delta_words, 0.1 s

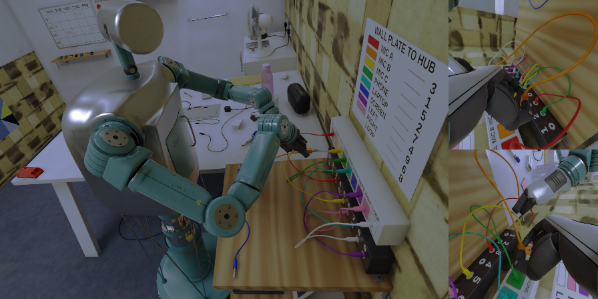R 194 569 676, 63 76 -15, 8 12 99, 2, tips 17 34 106, 18 58 108, 6 45 64. L 170 624 790, 64 77 3, 9 -12 99, 2, tips 18 -34 106, 18 -58 108, 6 -45 63. Base. Camera 778, -9 60 79, 99 15 0

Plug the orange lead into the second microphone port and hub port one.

R right 18 down 8 away 27 tipaway 0 close 2t500505498i501495497m500500500 L right 26 down 36 away 5 tipaway 0 close 2t500496498i501504497m500500500 B500500500
